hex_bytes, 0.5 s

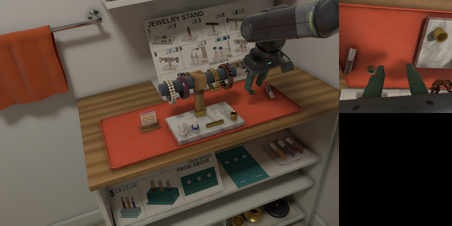R 216 462 797, -15 95 28, -88 0 -47, 36. Base. Camera 569, -6 56 83, 99 11 0

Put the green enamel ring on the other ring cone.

5754AAA898907E49B2ACC800800800
